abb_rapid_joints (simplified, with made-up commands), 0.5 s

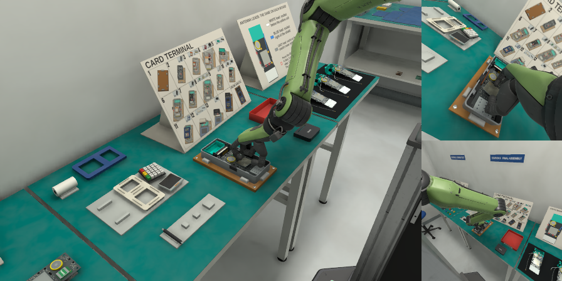R joints -50 49 112 -70 124, 162 -462 847, 3 5 -100, 6 -100 -5, 13, tips 17 33 103, 16 79 109, 6 44 69, -10 40 61. Torso joints 846. Base. Camera 804 -77 1443, -63 -52 -57, -64 77 0
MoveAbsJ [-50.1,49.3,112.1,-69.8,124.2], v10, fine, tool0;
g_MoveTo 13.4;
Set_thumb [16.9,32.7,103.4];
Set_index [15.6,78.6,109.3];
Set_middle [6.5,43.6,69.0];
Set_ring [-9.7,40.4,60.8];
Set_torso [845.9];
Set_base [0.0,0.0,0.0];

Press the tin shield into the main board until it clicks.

MoveAbsJ [-50.4,49.7,111.9,-69.4,124.8], v10, fine, tool0;
g_MoveTo 10.9;
Set_thumb [16.7,28.5,104.9];
Set_index [17.4,67.3,105.0];
Set_middle [6.5,43.6,64.1];
Set_ring [-9.7,41.5,56.8];
